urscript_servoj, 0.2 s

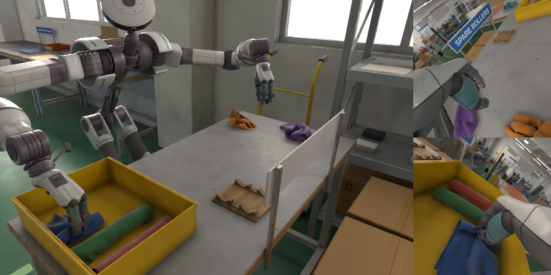R joints 132 88 -111 91 87 -35 5, 712 -677 896, 12 0 -99, 99 0 12, 0, tips 21 48 152, 29 67 154, 5 64 154. L joints 101 62 -55 109 81 -72 8, 737 278 1033, 0 0 -100, -82 57 0, 31, tips 21 -32 154, 30 -83 154, 6 -83 155. Torso joints 385. Base. Camera 1386 -961 1465, -56 71 -42, 78 62 1
servoj([2.3034, 1.5357, -1.9460, 1.5944, 1.5113, -0.6188, 0.0899]) # right
rq_move(255) # right
set_thumb([0.021, 0.048, 0.152]) # right
set_index([0.029, 0.067, 0.154]) # right
set_middle([0.005, 0.064, 0.154]) # right
servoj([1.7551, 1.0867, -0.9680, 1.8958, 1.4128, -1.2521, 0.1422]) # left
rq_move(189) # left
set_thumb([0.021, -0.032, 0.154]) # left
set_index([0.030, -0.083, 0.154]) # left
set_middle([0.006, -0.083, 0.155]) # left
set_torso([0.385])
set_base([0.000, 0.000, 0.0000])

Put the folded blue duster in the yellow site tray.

servoj([2.2871, 1.5165, -1.9503, 1.5742, 1.5178, -0.5903, 0.0890]) # right
set_thumb([0.025, 0.073, 0.141]) # right
set_index([0.029, 0.051, 0.147]) # right
set_middle([0.006, 0.054, 0.149]) # right
servoj([1.7548, 1.0873, -0.9676, 1.8962, 1.4137, -1.2515, 0.1422]) # left
set_base([0.000, 0.000, -0.0001])
